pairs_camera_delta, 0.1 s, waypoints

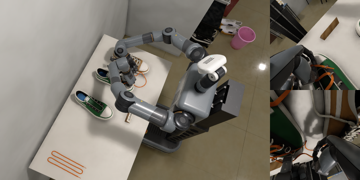R -10 -101 1500, 37 93 -7, 33 -6 94, 0, tips 17 39 108, 24 50 110, 6 45 64, -14 43 56. L -64 -49 1492, -31 20 93, -77 -63 -12, 0, tips 17 -39 107, 24 -50 108, 6 -45 64, -14 -43 56. Base. Camera 1452, 11 -34 -93

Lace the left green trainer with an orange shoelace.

R: position x=-4 y=-1 z=+1 rotation rx=+0.4 ry=-0.2 rz=+0.2 thumb thumb_x=+1 thumb_y=+5 thumb_z=-2 index index_x=+0 index_y=-6 index_z=-3 middle middle_x=+0 middle_y=+0 middle_z=+0 ring ring_x=+0 ring_y=-1 ring_z=+1 | L: position x=-8 y=-1 z=-4 rotation rx=+3.2 ry=-0.2 rz=-3.8 thumb thumb_x=+1 thumb_y=-6 thumb_z=-3 index index_x=+0 index_y=+5 index_z=-3 middle middle_x=+0 middle_y=+0 middle_z=+0 ring ring_x=+0 ring_y=+0 ring_z=+0 | base forward=+0 left=+0 turn_left=+0.0
